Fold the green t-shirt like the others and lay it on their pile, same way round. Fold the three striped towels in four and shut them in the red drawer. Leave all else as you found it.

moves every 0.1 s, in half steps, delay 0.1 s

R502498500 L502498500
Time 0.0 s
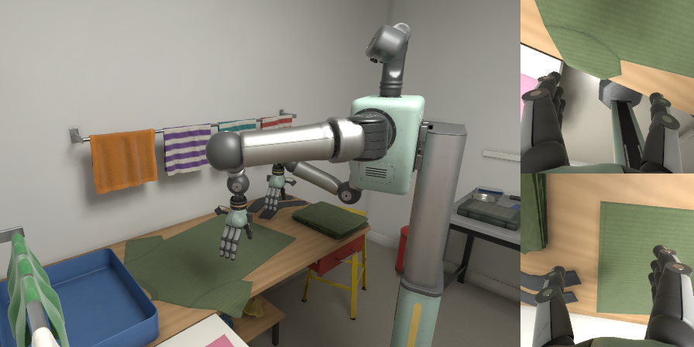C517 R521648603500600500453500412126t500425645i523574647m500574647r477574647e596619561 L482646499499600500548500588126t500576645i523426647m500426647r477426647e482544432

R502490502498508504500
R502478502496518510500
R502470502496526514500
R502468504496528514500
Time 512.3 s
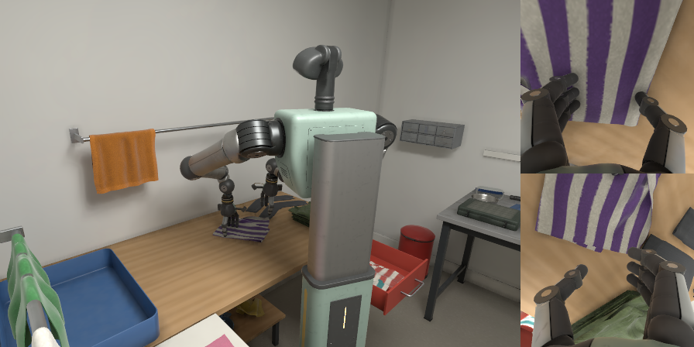C517 R510661618490598514480484597059t500461645i523538647m500538647r477538647e586631558 L461688611502600502473502404085t500552645i523450647m500450647r477450646e434588546

L504504494502498500500
L506504490502496500500
L508504486502494498500
L510504484502494498500
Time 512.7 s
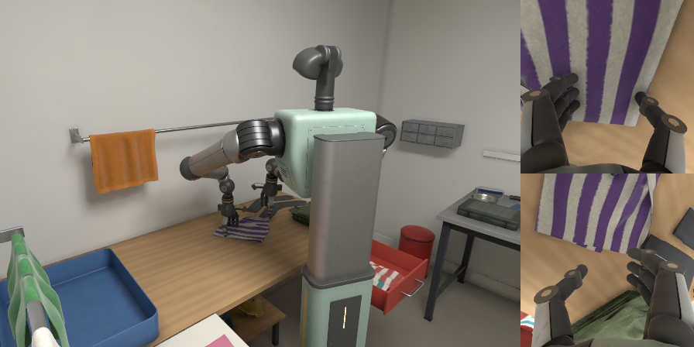C517 R510662618490598514480484597059t500461645i523538647m500538647r477538647e585631558 L461688610502600502474503403085t500552645i523450647m500450647r477450646e434589546

L510504482502492500500
L510504480502490500500t500501501
L512504480502490500500
L512504480500490500500
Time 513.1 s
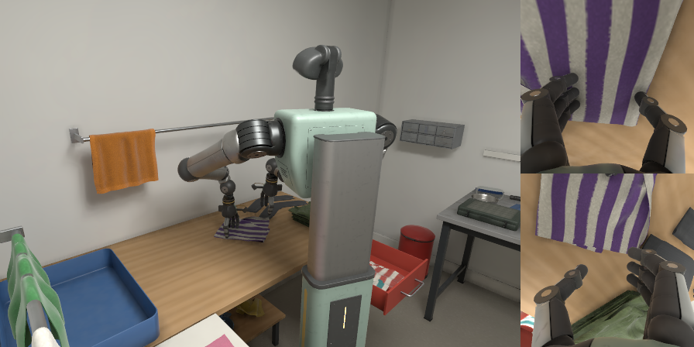C517 R510661618489598514480484597059t500461645i523538647m500538647r477538647e585631558 L462688607502600502481503402084t500552645i523450647m500450647r477450646e432589543

L512504478500490500500
L514504478502488498500
L514504476502488498500
L514504476502488500500
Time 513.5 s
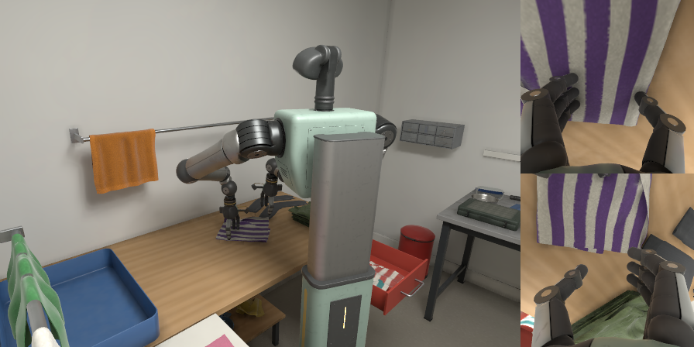C517 R510661618490598514480484597059t500461645i523538647m500538647r477538647e585631558 L465688603502600502488502401084t500552645i523450647m500450647r477449646e431590541

L514504478502488500500
L514504478502488500500t500502500
L514504476502490500500
L512504476502490500500
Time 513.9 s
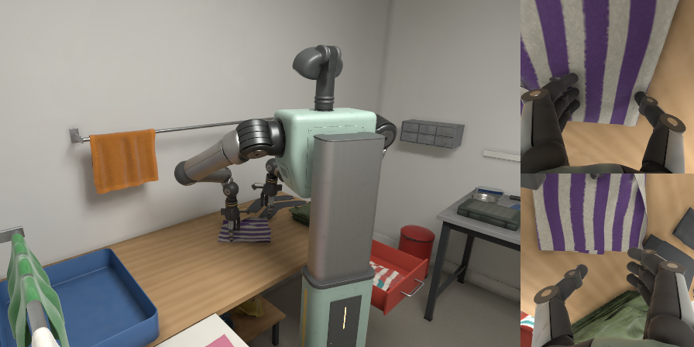C517 R510661618490598514480484597059t500461645i523538647m500538647r477538647e585631558 L467688599502600502497502400084t500552645i523450647m500450647r477449646e430591538

L512504478502488500500
L512504480502488500500t500502500
L512504480502490500500
L512504482502492500500t500502500
